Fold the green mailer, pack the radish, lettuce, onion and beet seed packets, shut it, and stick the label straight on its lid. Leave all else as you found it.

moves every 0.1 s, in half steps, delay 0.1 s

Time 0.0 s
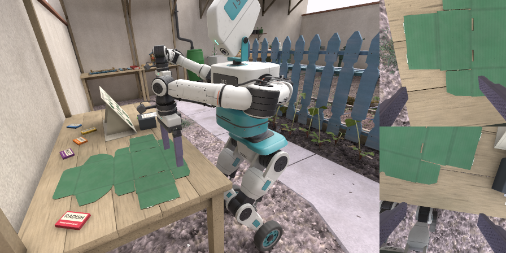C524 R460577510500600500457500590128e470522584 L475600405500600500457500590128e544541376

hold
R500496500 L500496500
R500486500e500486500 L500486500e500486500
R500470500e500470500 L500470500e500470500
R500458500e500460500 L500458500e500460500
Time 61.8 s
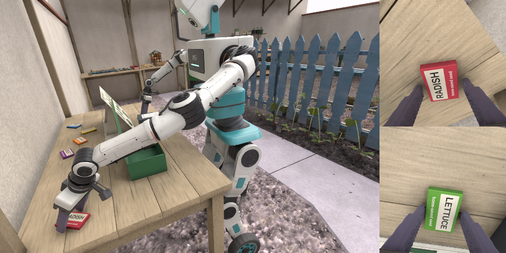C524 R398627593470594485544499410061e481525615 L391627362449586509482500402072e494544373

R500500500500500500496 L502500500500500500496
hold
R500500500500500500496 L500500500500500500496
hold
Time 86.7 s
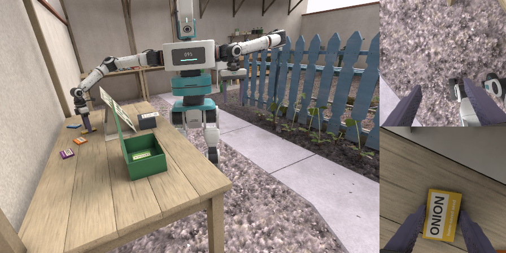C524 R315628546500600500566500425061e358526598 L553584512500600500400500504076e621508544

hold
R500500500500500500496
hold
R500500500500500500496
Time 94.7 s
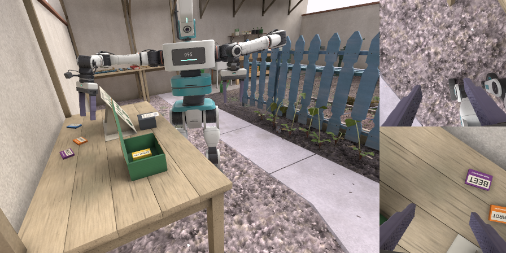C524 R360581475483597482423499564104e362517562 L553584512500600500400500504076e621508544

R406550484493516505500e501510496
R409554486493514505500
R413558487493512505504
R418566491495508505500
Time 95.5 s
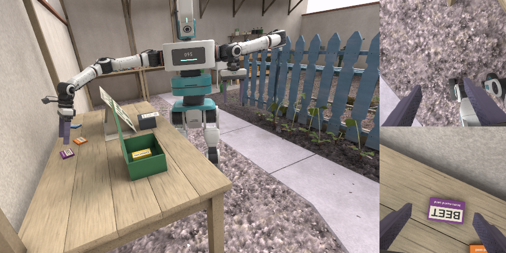C524 R322609472475594478433500574110e365525555 L553584512500600500400500504076e621508544

R491516497498500502500
hold
hold
R500500498
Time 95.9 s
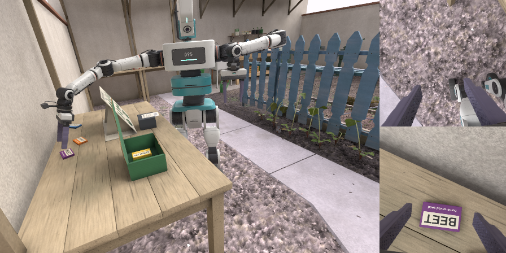C524 R319613471474594477433500574110e366528553 L553584512500600500400500504076e621508544

hold
R502518500500500500496
R500550502
R500566502
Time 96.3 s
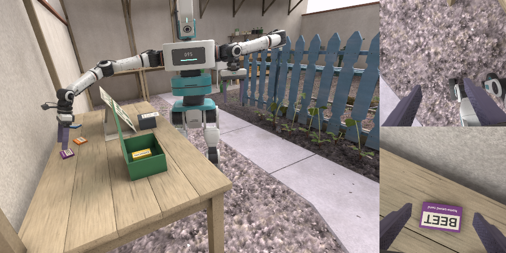C524 R319616471474594477433500574110e367529552 L553584512500600500400500504076e621508544

R500562500500498500497
R500542500
R500518500
hold
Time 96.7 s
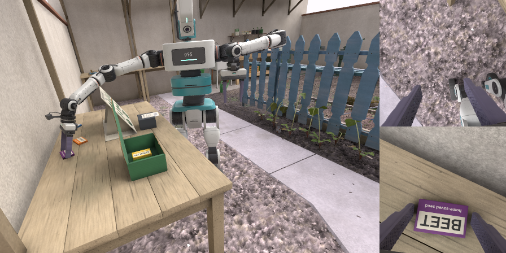C524 R319627472475594477432500574103e370535549 L553584512500600500400500504076e621508544

hold
R500500502500500500496
hold
R500500500500500500496
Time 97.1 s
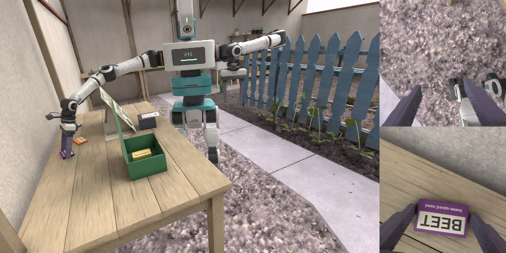C524 R319627472475594477432500574099e370536549 L553584512500600500400500504076e621508544

hold
R500500500500500500496
hold
R500500500500500500496
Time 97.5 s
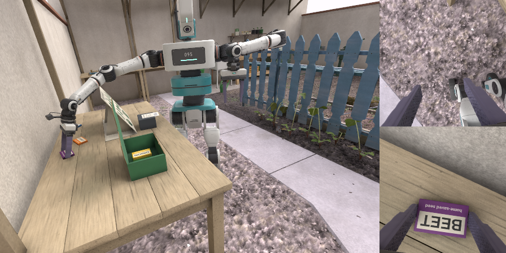C524 R319627472475594477432500574091e370536549 L553584512500600500400500504076e621508544

hold
R500500500500500500496
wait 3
R508462497500502500500
R517424495500502500506
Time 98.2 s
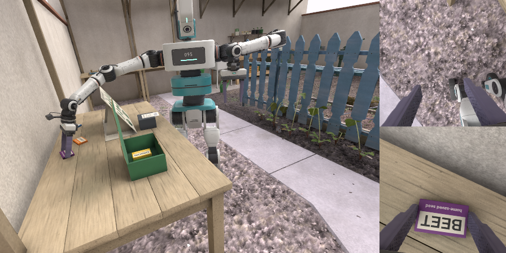C524 R320626472475594477432500574089e369534550 L553584512500600500400500504076e621508544

R534406495500504500500
R545408493
R551408490502506498500e489456518
R553408492502508498500e496460513
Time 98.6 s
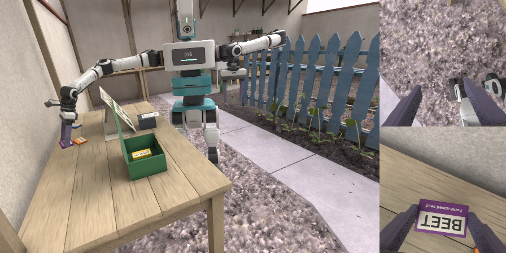C524 R326609470474594477434500575089e365526555 L553584512500600500400500504076e621508544

R558410493500508500500e496466513
R562416498500510500500
R572422505502516498500
R580432510502522498500
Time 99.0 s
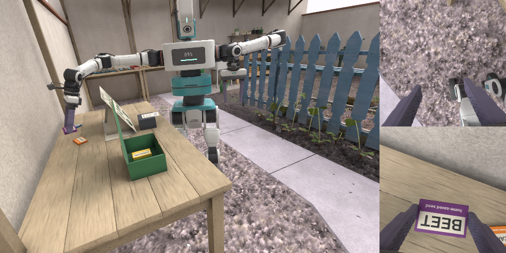C524 R339589469472594479439500580089e364518558 L553584512500600500400500504076e621508544

R587444515500526500500
R593452522500530500500
R595460527502534500500
R596464529502534498500
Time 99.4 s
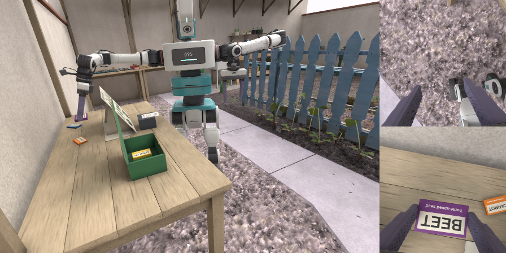C524 R360574473468594485459501591089e365513556 L553584512500600500400500504076e621508544

R598466529502534498500e520472471
R600466531502536498500
R600466531502536498500
R600468529502534498500
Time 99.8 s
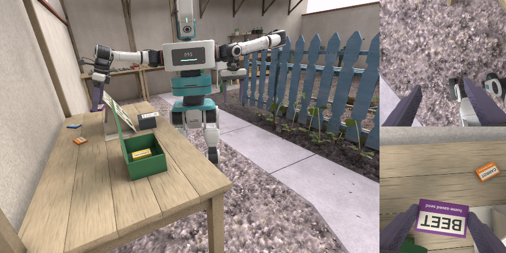C524 R379567479466594493482501598089e369509551 L553584512500600500400500504076e621508544

R600468529502534498500e538466458
R602470528502534500500e546446460
R604480518500530500500e557436461
R602498502500522498500e562448458
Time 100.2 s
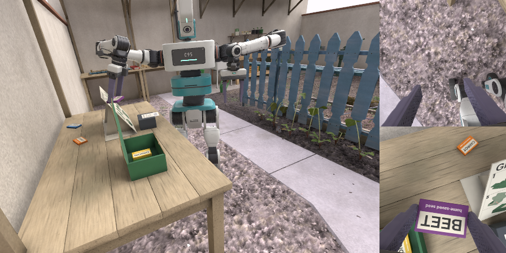C524 R401560486465594503508500600089e377500542 L553584512500600500400500504076e621508544

R583528477500506498500e557482452
R563556452500488498500e549512450
R541576437500476498500e541530453
R524582431500468498500e532536460
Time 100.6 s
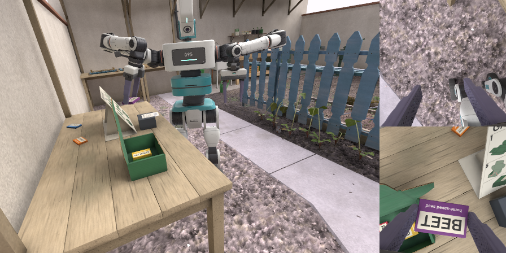C524 R419565481466594505513500599089e390495531 L553584512500600500400500504076e621508544

R517584430498466498500e527544465
R517584428498466498500e529552465
R515584427498464500500e531556467
R515584429498464500500e534552470
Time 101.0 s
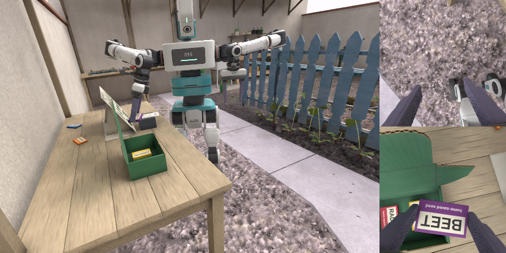C524 R425583467466594497489499599089e398505523 L553584512500600500400500504076e621508544

R514586435498468500500
R511588442498472500500
R506592463498482498500
R501594484498490498500
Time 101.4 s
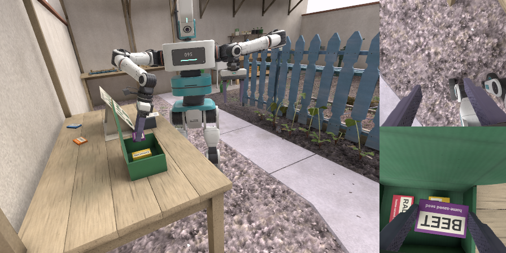C524 R428602452467594489467499594089e406516517 L553584512500600500400500504076e621508544

R497578494
R498556498498498500514
R498530500
hold
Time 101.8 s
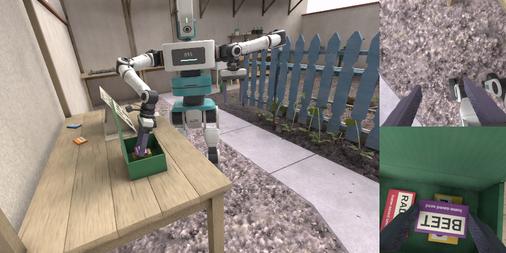C524 R428619450468594487462500593089e409526515 L553584512500600500400500504076e621508544

R500500500
hold
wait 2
R500460500
R500420502
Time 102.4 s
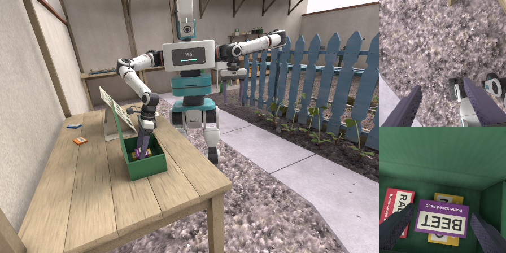C524 R428620450468594487462500593103e409527515 L553584512500600500400500504076e621508544

R500408514502494498500
R501422532506484497496
R503446554509472494500
R506468574511462494500
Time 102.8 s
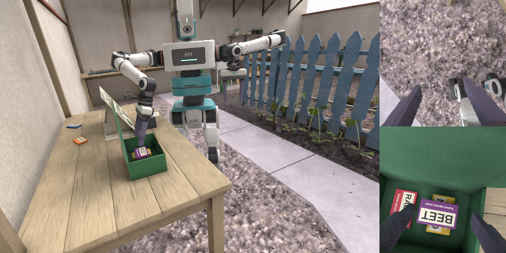C524 R428603454470594486457500590103e402516518 L553584512500600500400500504076e621508544

R506474586513456492500e434472545
R506474590515454492496e437476548
R507476592515454492500e443480550
R507478594515454492496
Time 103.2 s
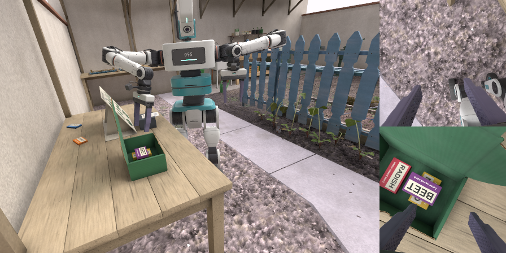C524 R430595474482597486427496568095e385509531 L553584512500600500400500504076e621508544

R507476594515454492500
R507474594515452492496
R507474594515452492500
R507476594515454492496
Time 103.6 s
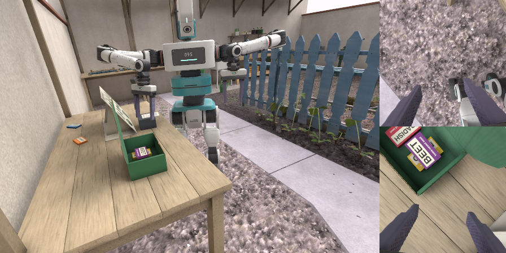C524 R431589495492599491407496537087e374508543 L553584512500600500400500504076e621508544

R505476596515454492500
R506476588515456492496
R503486554509472494500e488496526
R501496518504490499497e497496507
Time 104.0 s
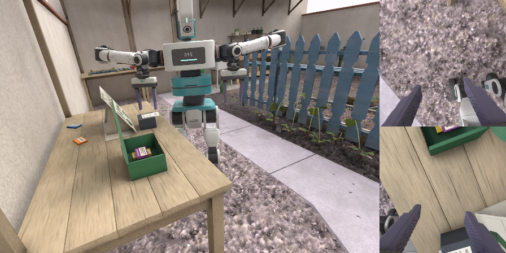C524 R432584513499600498400500508079e368509552 L553584512500600500400500504076e621508544

Re502498498
hold
hold
B500500501
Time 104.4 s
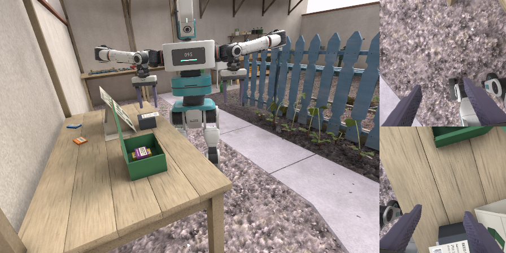C524 R433584515500600499400500503076e368509553 L553584512500600500400500504076e621508544

B500500507
B500500519
R502500500 B499500533
L502500502 B499500546
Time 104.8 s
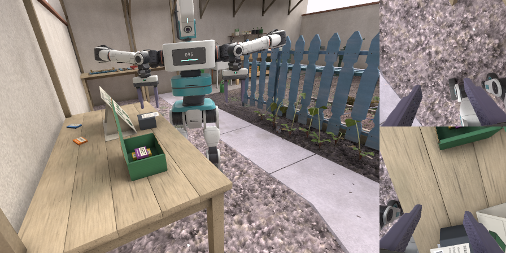C524 R436584513500600500400500499076e369509549 L556584514500600500400500500076e622508547

R502500500 L502500502 B499500556
B499500564
B499500569
R502500500 B499500572
